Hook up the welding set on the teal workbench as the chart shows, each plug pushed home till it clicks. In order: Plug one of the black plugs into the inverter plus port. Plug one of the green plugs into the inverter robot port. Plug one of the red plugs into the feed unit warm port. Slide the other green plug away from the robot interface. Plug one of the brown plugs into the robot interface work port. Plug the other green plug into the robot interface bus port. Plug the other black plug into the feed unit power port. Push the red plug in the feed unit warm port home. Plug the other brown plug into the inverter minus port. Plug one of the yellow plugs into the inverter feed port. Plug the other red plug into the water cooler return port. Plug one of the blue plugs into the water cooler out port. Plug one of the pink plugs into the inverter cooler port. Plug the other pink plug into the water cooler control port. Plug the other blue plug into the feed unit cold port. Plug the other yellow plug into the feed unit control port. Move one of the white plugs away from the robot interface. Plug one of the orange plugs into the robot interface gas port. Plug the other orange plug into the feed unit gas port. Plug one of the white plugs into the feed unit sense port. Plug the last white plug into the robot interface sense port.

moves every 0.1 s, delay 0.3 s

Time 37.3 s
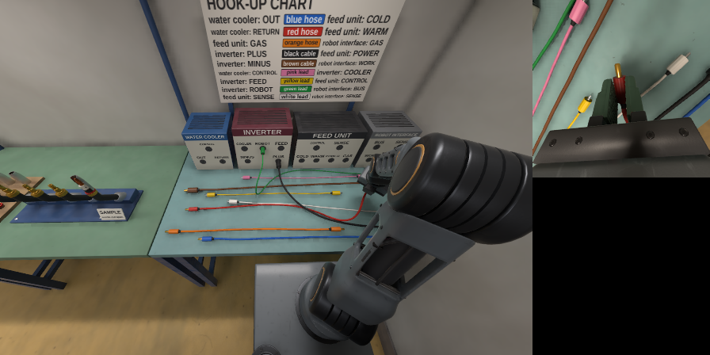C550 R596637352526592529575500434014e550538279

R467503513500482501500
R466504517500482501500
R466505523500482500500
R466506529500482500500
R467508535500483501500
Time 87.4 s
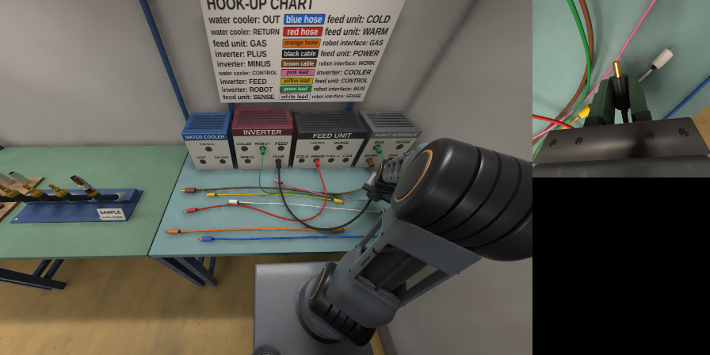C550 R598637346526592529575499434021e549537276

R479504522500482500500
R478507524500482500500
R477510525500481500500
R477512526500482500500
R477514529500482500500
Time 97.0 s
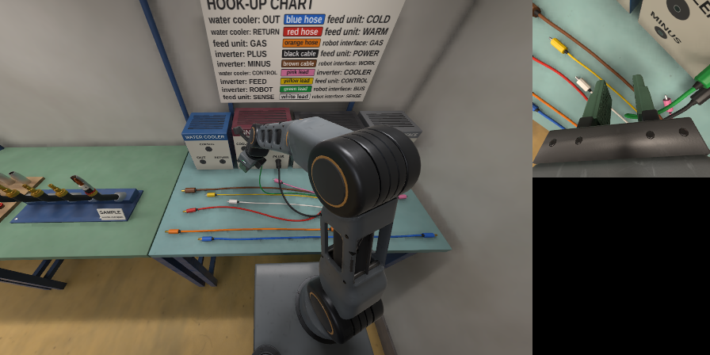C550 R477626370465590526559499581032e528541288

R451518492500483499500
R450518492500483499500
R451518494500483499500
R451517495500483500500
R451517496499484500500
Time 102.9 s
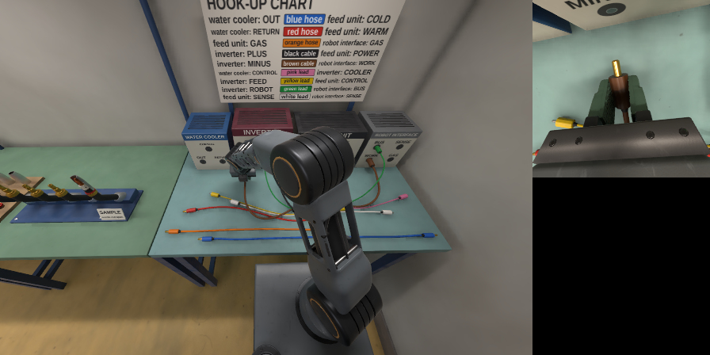C550 R477645375500592539600500502022e515549298

hold
hold
R501499507
R502497513500501500500
R503497516
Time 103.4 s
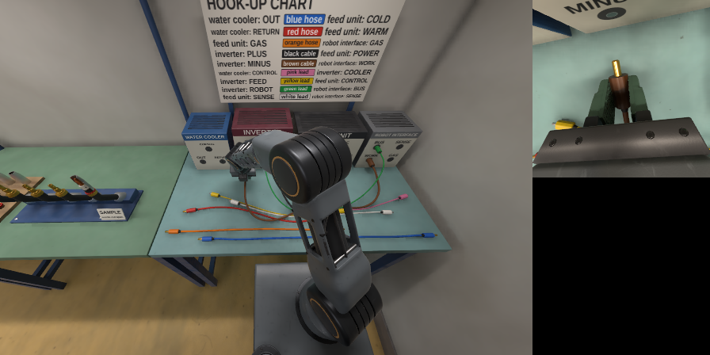C550 R477645375499592539600500502022e515549299

R502497516
R502498514
R501499511
R500500508
R500502507
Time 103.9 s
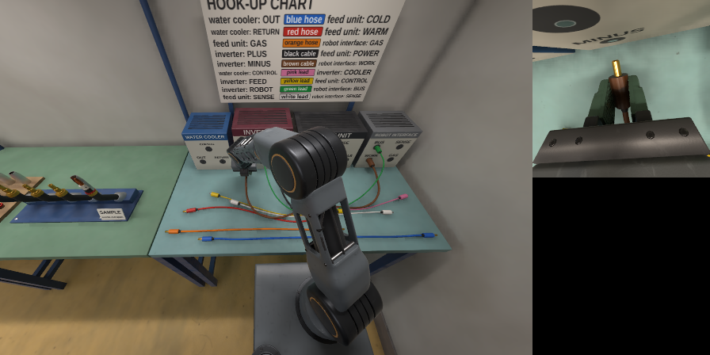C550 R478644382500592539600500501022e515551302

R500501508
R500500509
R500500510
R500500512
R500500514
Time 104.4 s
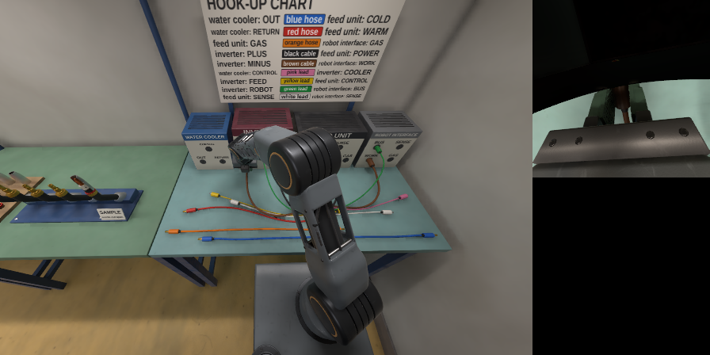C550 R478645387500592539600500501022e514553305

R500500515
R500500513
R500500511502501501500
R500500511
hold
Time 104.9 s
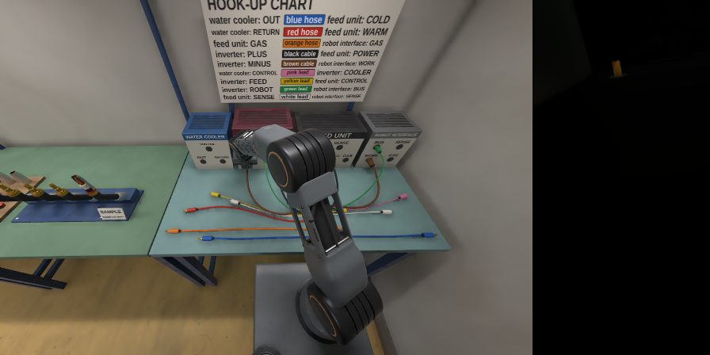C550 R478645391500593538600499501022e514556309

R500500510
R500500504
R501500498502501501515
R501500497501501500513
R501500497
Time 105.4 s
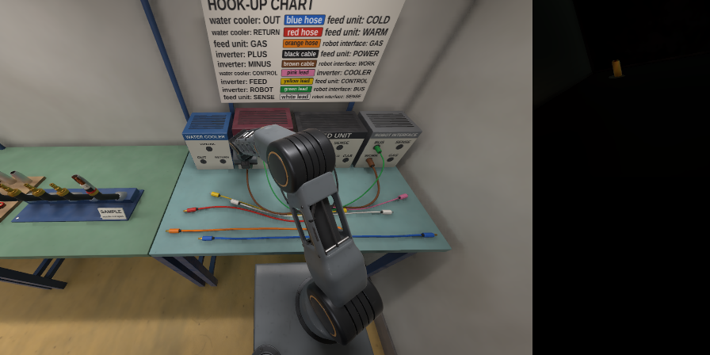C550 R478645391500593538600499501022e514556309

hold
R499499499501500500500
hold
R499498499
R499489497
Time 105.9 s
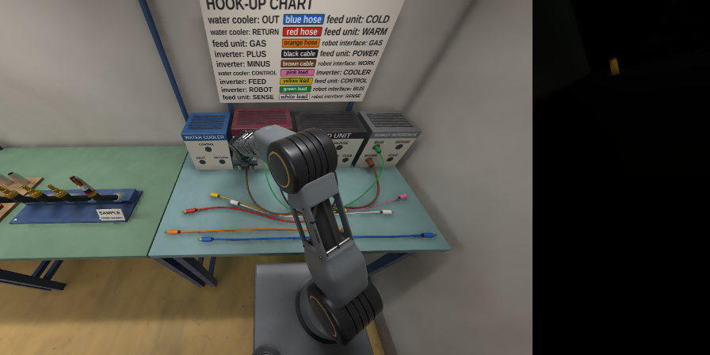C550 R478645390500592539600500501035e514555307

R499479493500498500492
R495476486500493500500
R489479480500487500500
R486489478500484500500
R486500479499483500500
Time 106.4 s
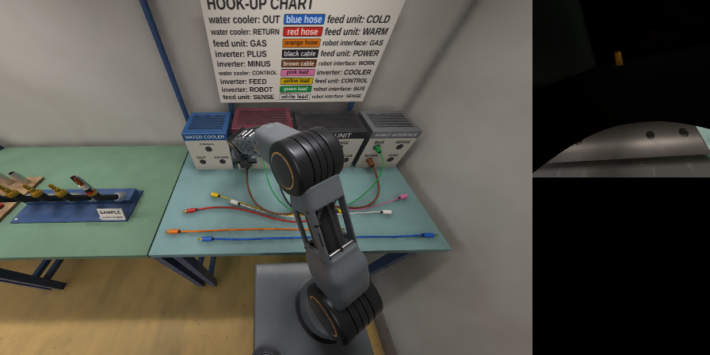C550 R477638387499592539600500503027e515552304

R485505481499483500500
R485505481500483500500
R485505482500483500500
R484505483500483500500
R485506485500483500500
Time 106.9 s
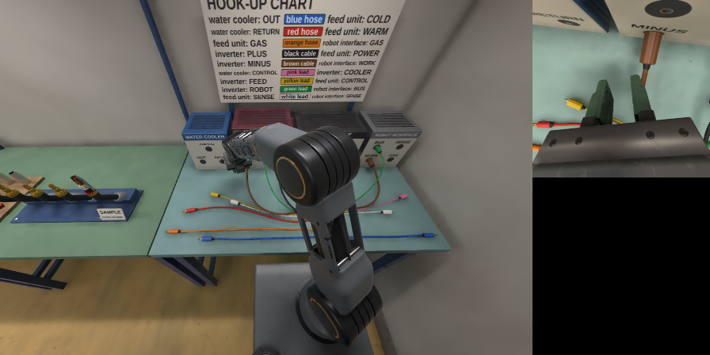C550 R469636376487592537594500534027e517547296

R485506485500482500500
R485506485500483500500
R485506485499483500500
R485507486499483500500
R484508487500482500500
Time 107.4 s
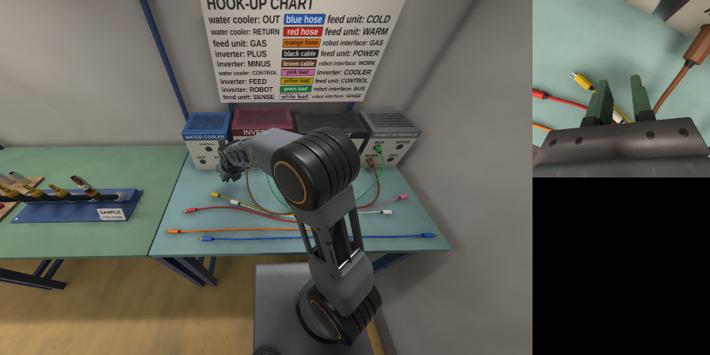C550 R461639367476592531578499563027e516546294

R484508488500482501500
R485507489500483501500
R486508491500483500500
R486508493500483500500
R488506496500487500500
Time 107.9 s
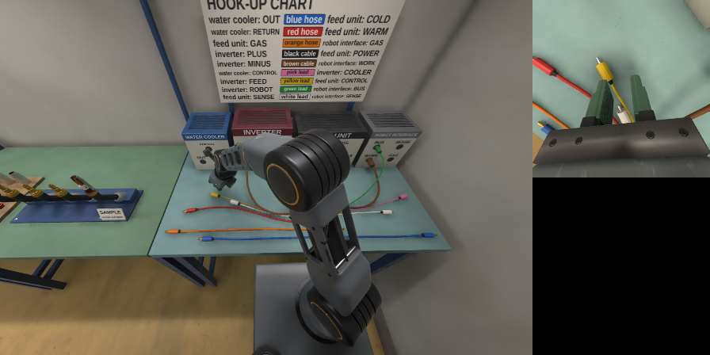C550 R452643360467592521553500585027e513548295

R492505497500490500500
R496502498
hold
hold
hold
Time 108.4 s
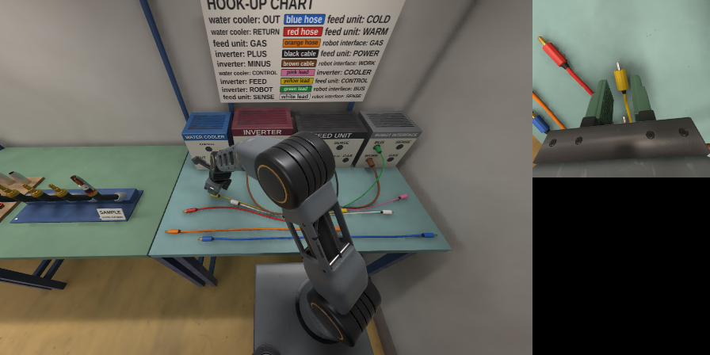C550 R446646356463592512530500595027e510551297

R500509501500499501500
R499517501501498502500
R499518501
R500514500
R500512500
R500511500
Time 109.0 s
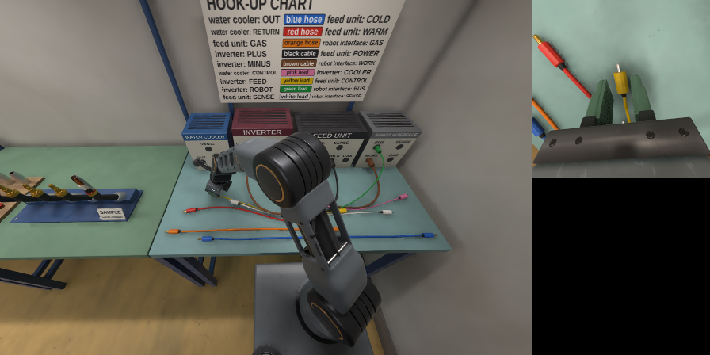C550 R446650357461591512529500596027e508552299

R500507500
R500503500500499500474
hold
R500503500500500500500
hold
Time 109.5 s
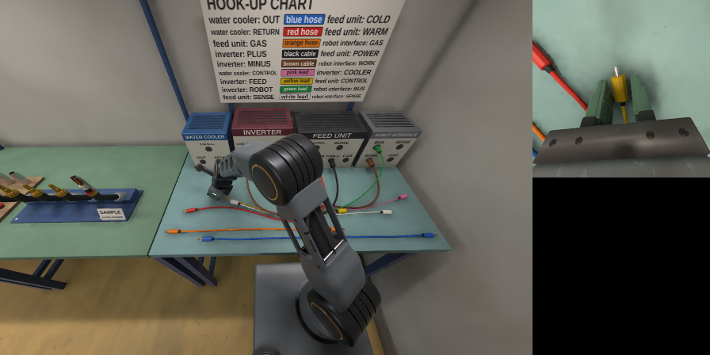C550 R446656357461591512529500596027e507554301

hold
hold
R500501501
R500491500
R498477498
R491463498501500502500
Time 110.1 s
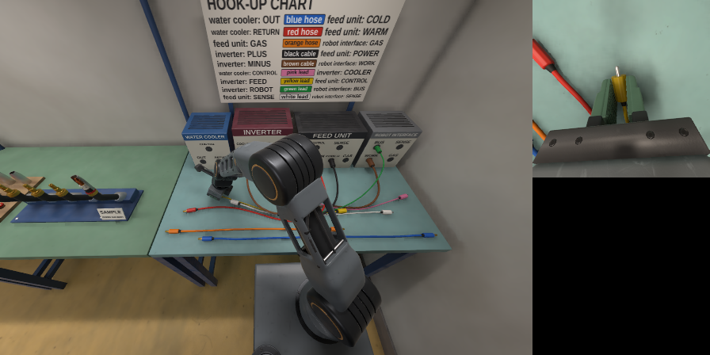C550 R446656357461591511528500596016e507554301

R483456500501500504500
R479454502501500505500
R478451502501501505500
R483450502502503507500
R488448503503506509500
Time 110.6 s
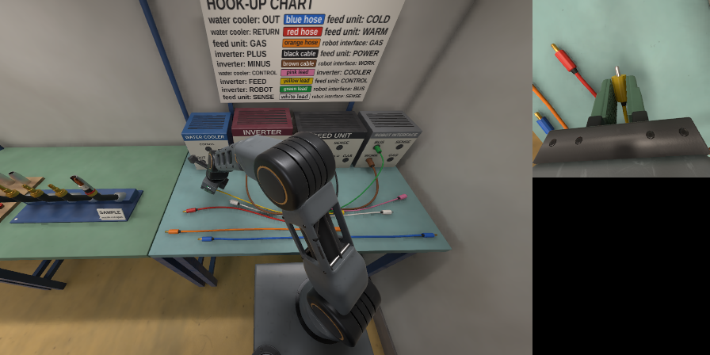C550 R442642356458590513528500596016e510550296

R490447504503507509500
R490448503503506508500
R491447504504506509500
R492446504504507510500
R493447504504507510500
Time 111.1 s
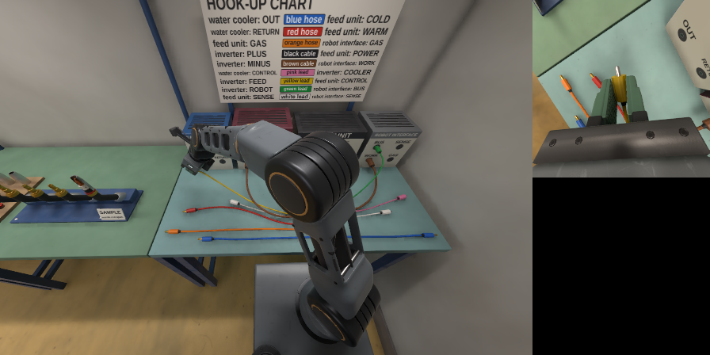C550 R433614358448583520536500593016e514545289

R494447504505507510500
R495447504506506510500
R495446505506506510500
R495446505507507510500
R496447504507507511500
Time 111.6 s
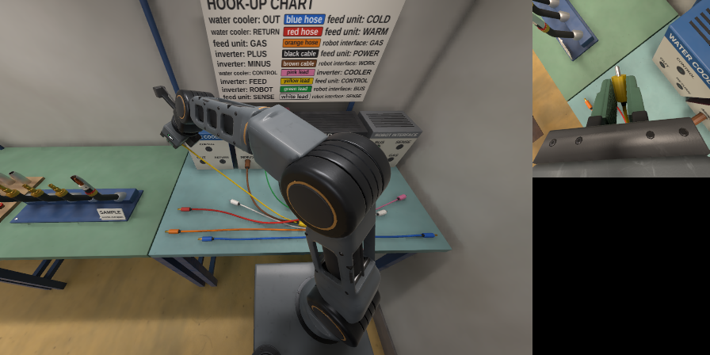C550 R429584360437570534548500588016e519541283

R497446504507507511500
R498445505508507511500
R498446506509507511500
R499448505509506510500
R499457504507505508500
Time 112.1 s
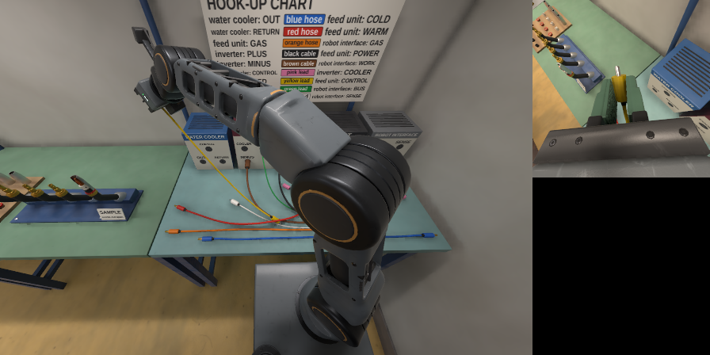C550 R426554363431552550559500581016e522539279

R499469503505504506500
R500484502503502504500
hold
hold
R500500500
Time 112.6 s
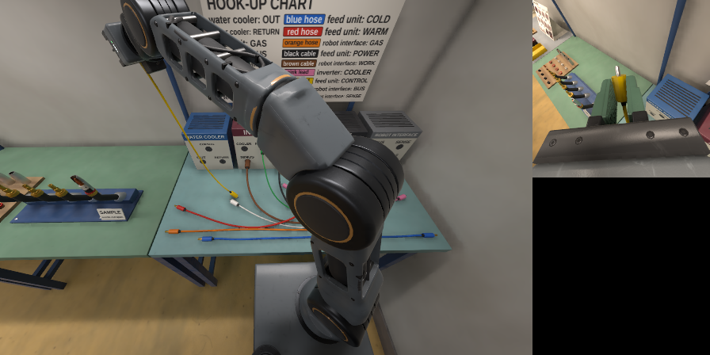C550 R425529365430532563567500574016e520540279

hold
hold
hold
R501500499
R506497497500501500500
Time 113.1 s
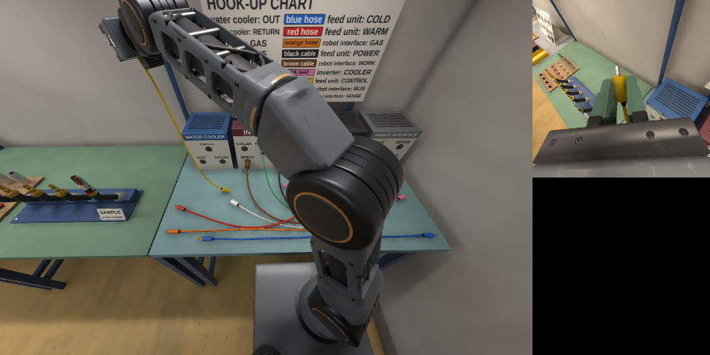C550 R425528365429531564567500574016e520540279

R511493495
R516490493500501500500
R520490492500502499500
R524487490500502499500
R528485489500502500500
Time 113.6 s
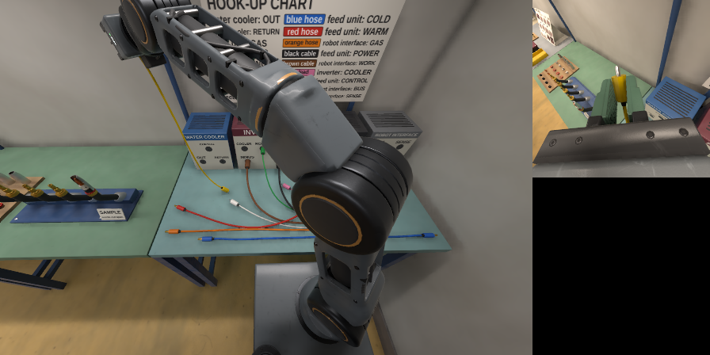C550 R428526364430531564568500574016e522539278

R532483488500503500500
R536482487500504500500
R541481488499505500500
R546482489499506500500
R550485492500508500500
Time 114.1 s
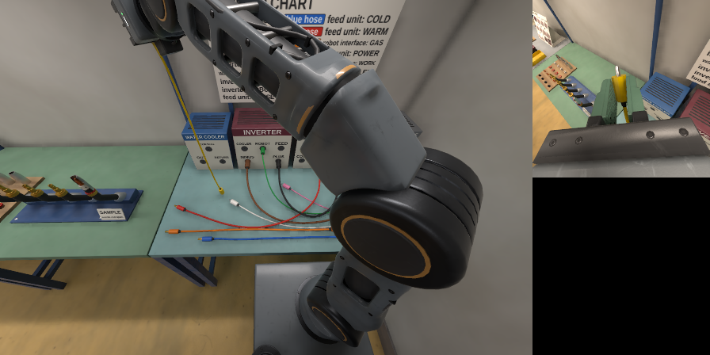C550 R442519358433531567571500571016e531536270

R552488496500510499500
R554493501500511499500
R554497506500512500500
R555499509500514500500
R554500511500514500500
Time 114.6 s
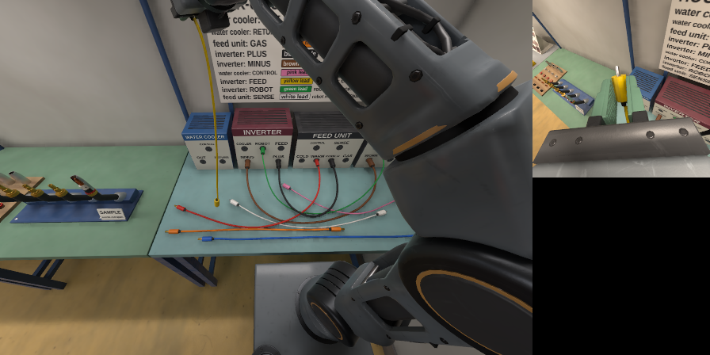C550 R468510354442531575579500561016e543535258

R554500513500515500500
R554500514500515500500
R554500515500516499500
R554500515499516499500
R555500513500516500500
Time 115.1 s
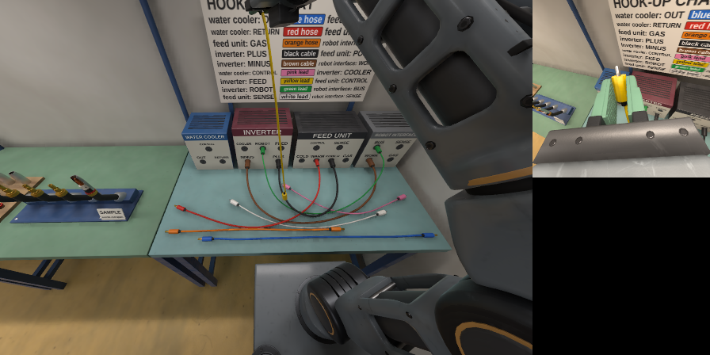C550 R498509358462530587592500540016e546537247

R556501510500516500500
R557500506500517500500
R556500504500517500500
R556500500500516500500
R556501497500516500500
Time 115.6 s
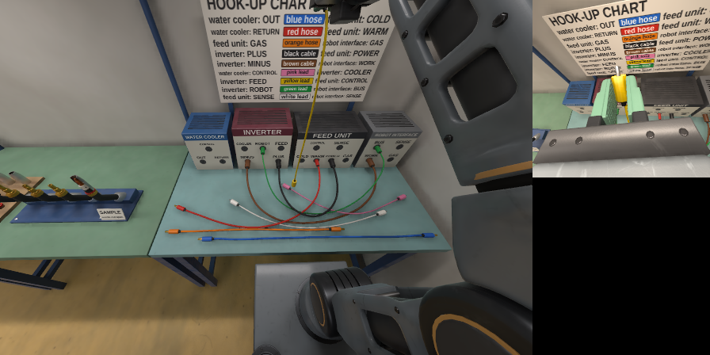C550 R528509365488531594599500512016e541537245

R557502493500517499500
R556503490500516499500
R555505487500516500500
R554506486500516500500
R553507485500516500500
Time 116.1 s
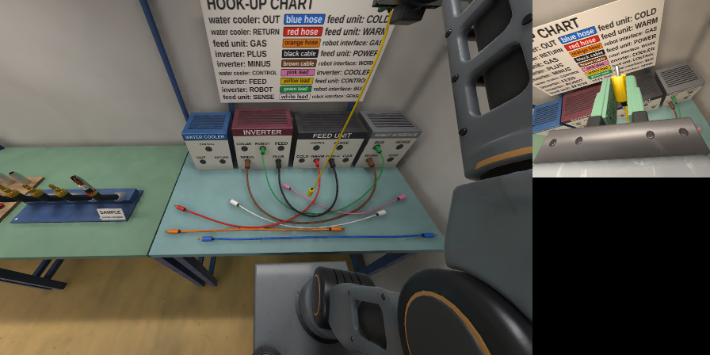C550 R559509364517531594598500482016e536537245

R551508484500515500500
R546508484500514500500
R541508485500512500500
R537507486500511500500
R533506487500510500500
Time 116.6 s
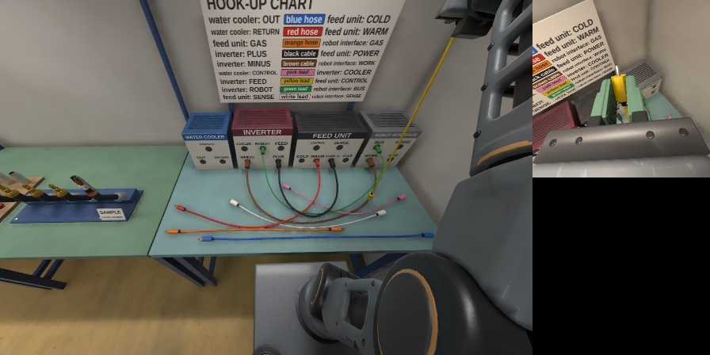C550 R588513355542531585589500455016e532537246

R527506489499508500500
R523505491499507500500
R518504493500506499500
R514503495500504499500
R507501497500502500500
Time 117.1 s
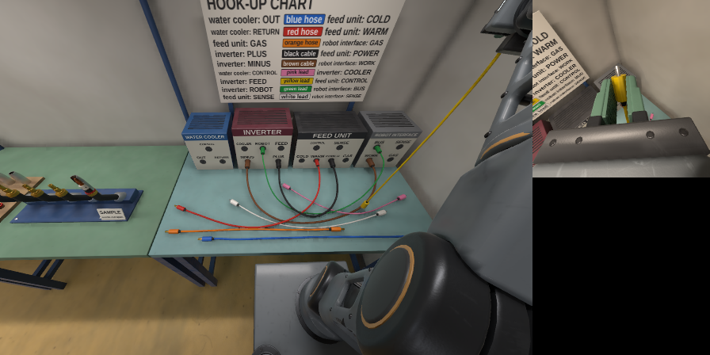C550 R607516348558531576579500439016e530537249

R502500499
hold
hold
hold
hold
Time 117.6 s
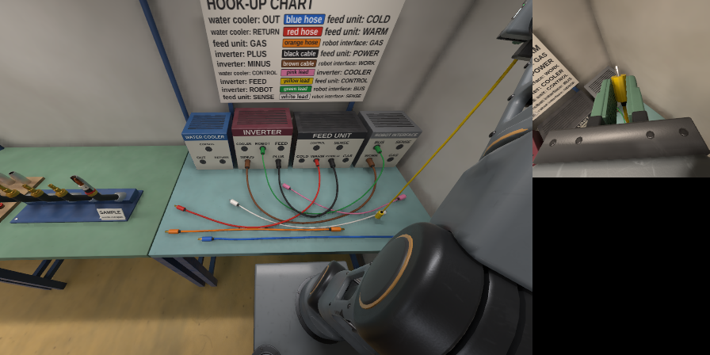C550 R613518345563531572575500434016e530537251

hold
hold
hold
R501511506500499500500
R499522513500498500500
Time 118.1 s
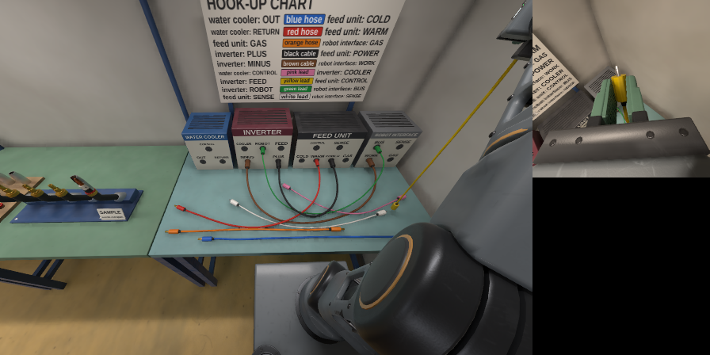C550 R613518345563531572575500434016e530537251

R490526519500495500500
R478525522500492500500
R466521525500489500500
R458516527500487500500
R454513527500487500500
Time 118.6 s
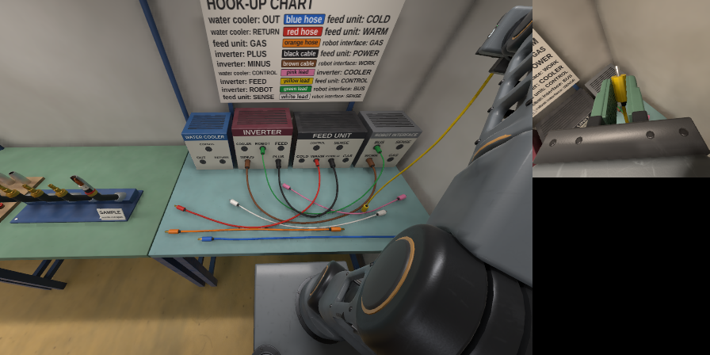C550 R611525350560531574578500437016e530537250

R452514527500486500500
R452515526500486501500
R453516524499487501500
R454522519496488501500
R455529514494490502500
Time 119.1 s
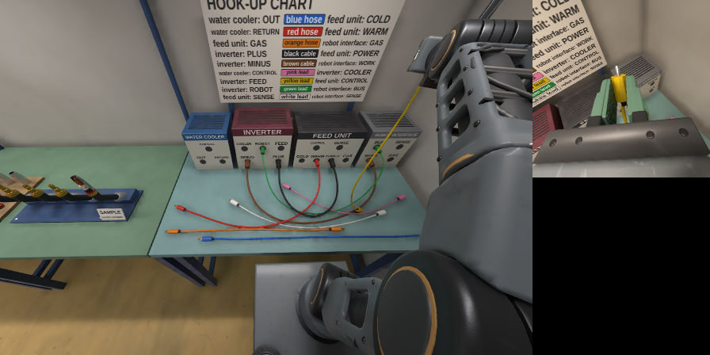C550 R589535364542531586590499456016e532537246

R459535507492493503500
R463540501489495503500
R467543496487497503500
R470546492486498504500
R471547490486499504500
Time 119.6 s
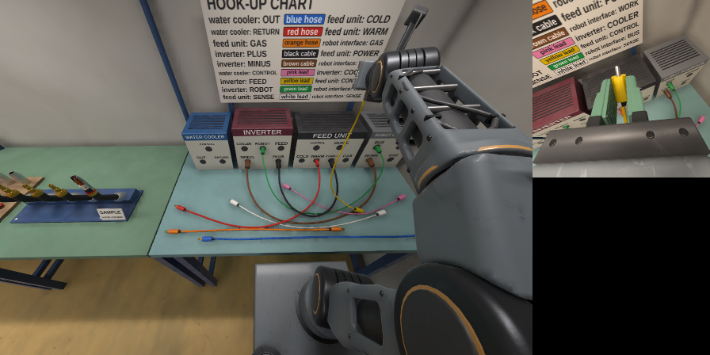C550 R564549373524539589597500474016e537537245

R470547490485499504500
R469546492485498503500
R468544493485496503500
R465543496485494503500
R463541499485492503500
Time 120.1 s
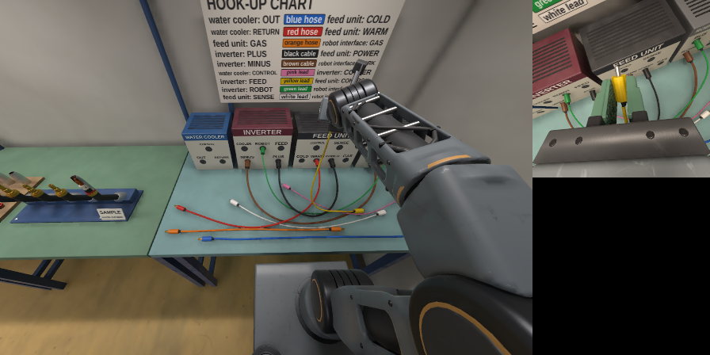C550 R547574369517562577598500478016e540537246

R461539502485490503500
R461537504486489502500
R464539509487490501500
R471542513489492501500
R482544519491495501500
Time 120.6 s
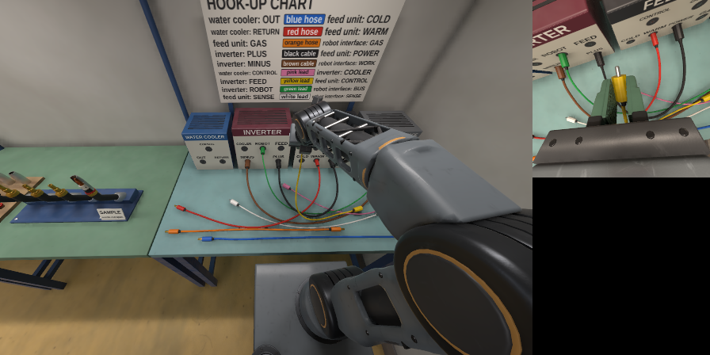C550 R527597367506581558599499490016e541535257

R493542523493498500500
R498532524496499500500
R500520520
R501509512
hold
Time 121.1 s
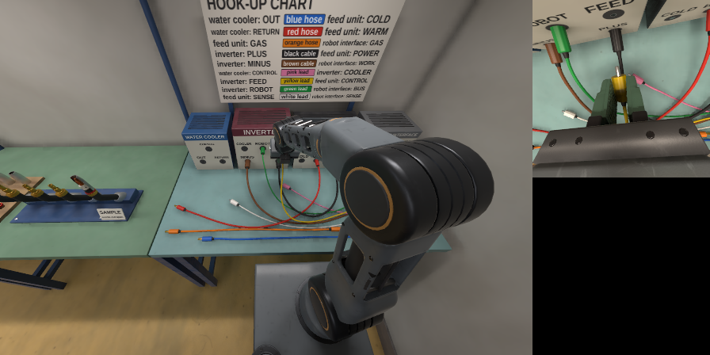C550 R514620375500591540600499502016e534538280

hold
hold
R502498506500501500500
R503496512501501500500
R503496515
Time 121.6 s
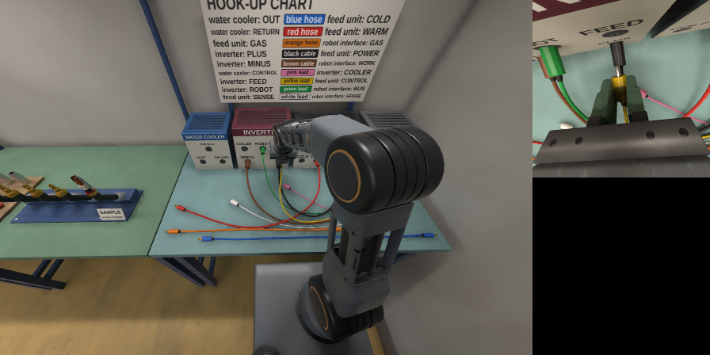C550 R514626380499592540600500502016e533540288

R502497514502501500500
R501499511
R501501508
R501501507
R500501507
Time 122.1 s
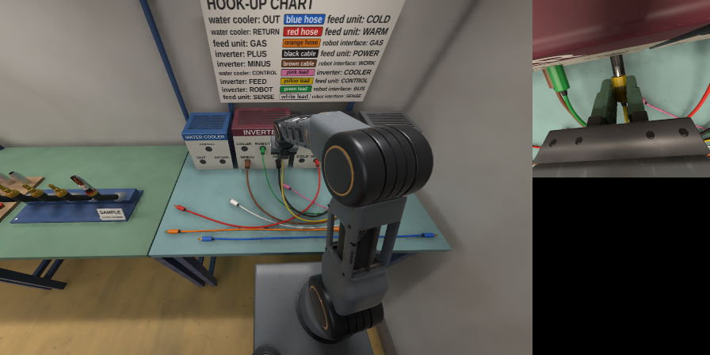C550 R515625386500591541600500501016e533541291

R500500508
R501499511
R501499513
R501499514
R501499512
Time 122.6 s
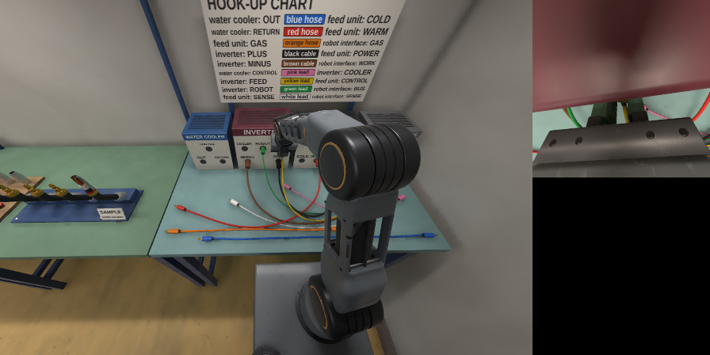C550 R515625390500591541600500501016e532543295

hold
hold
R500499504
R501500498502501501514
R501499497
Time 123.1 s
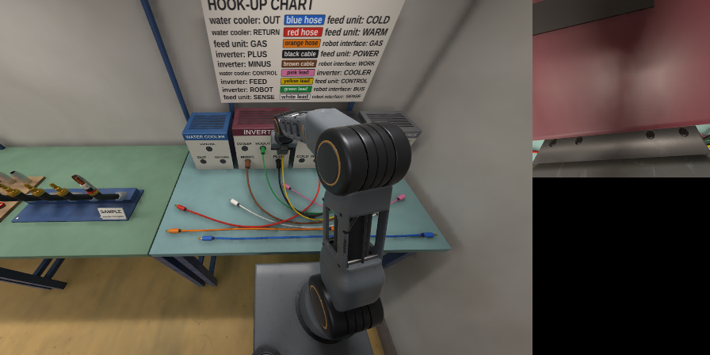C550 R515625393500592540600500501016e532544298

R501499497
hold
hold
hold
hold
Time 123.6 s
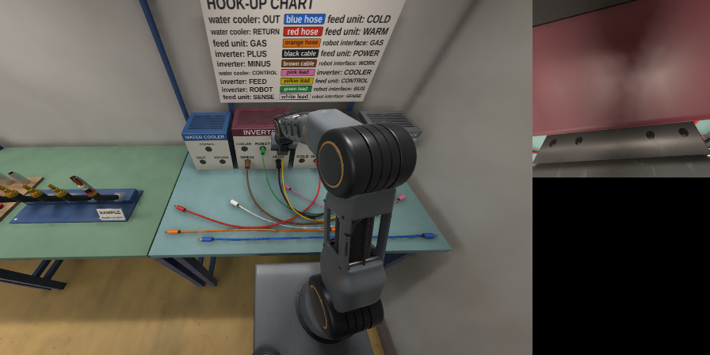C550 R515625391499591541600501501016e532543295

R500500499500500499500
R499499499
R498488496500499500500
R495479492500498500494
R480485484500493500500
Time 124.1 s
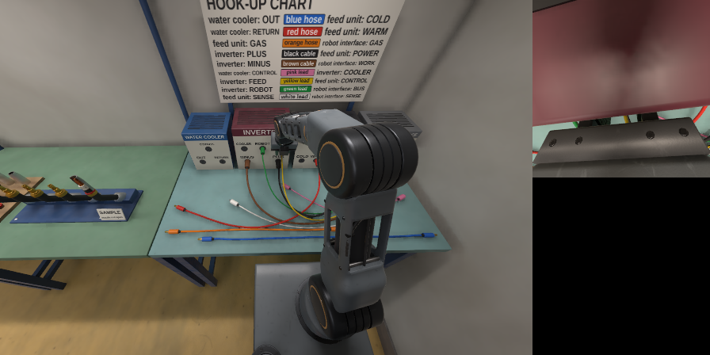C550 R515625391500591541600500501030e532543295

R462497476499488500500
R453505473500485500500
R453508473500484500500
R454510474499484501500
R453511474499484501500
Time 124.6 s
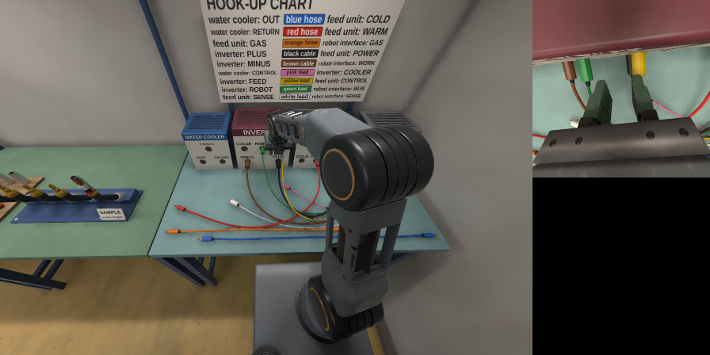C550 R506619384496591541599500511030e531541289

R452512474499484500500
R452513473499484500500
R453513474500484500500
R454512475500484500500
R453513474499484500500
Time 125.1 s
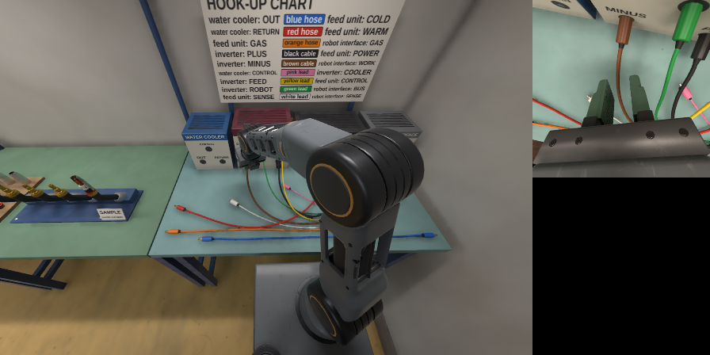C550 R480625369484591537591499540024e526540285

R452514474499483501500
R452514474499483501500
R453514475500484500500
R453515476500484500500
R452516479499484501500
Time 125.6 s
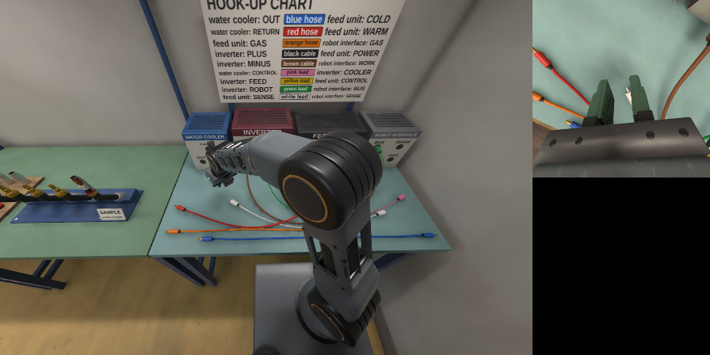C550 R454632355474592530575499566024e517543286

R452518484499484501500
R453520488500484500500
R461517493500486500500
R472513497500490501500
R485507500500495501500
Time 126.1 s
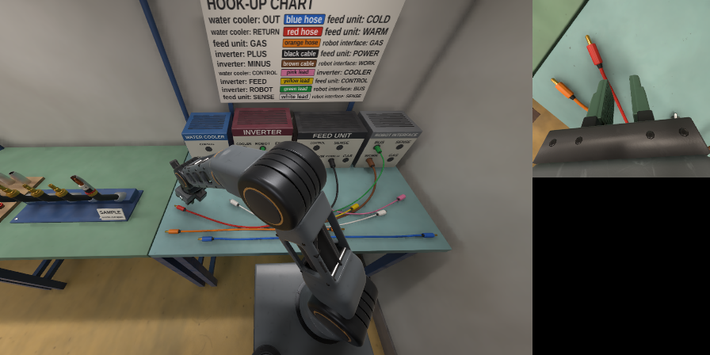C550 R428641342467592520552500586024e503550289

hold
hold
hold
hold
hold
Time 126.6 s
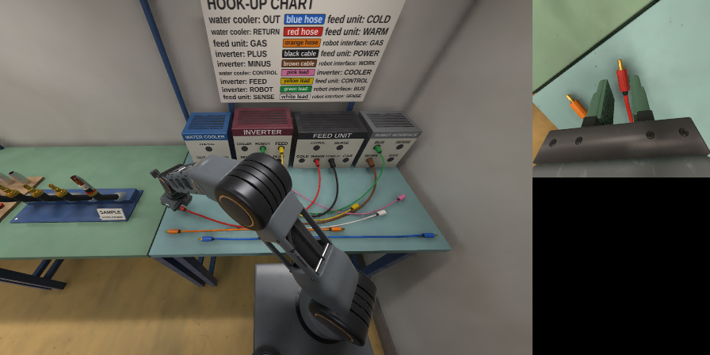C550 R415647340464592515538500593024e494558292

R499508501
R498516501
R499517501
R500515500
R500512501
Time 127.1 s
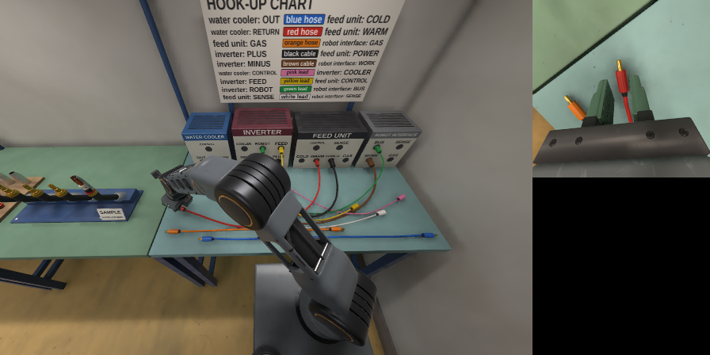C550 R415649341464592515538500593024e494558293

R500511500
R500506500
hold
hold
R500502500500500500476
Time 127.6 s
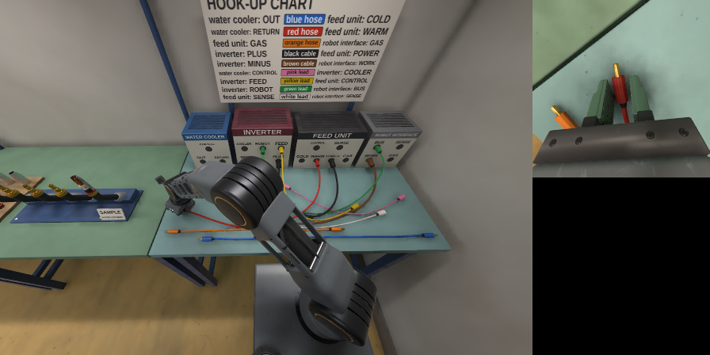C550 R414656341464592515538500593024e491562294

hold
hold
hold
hold
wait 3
R501496499
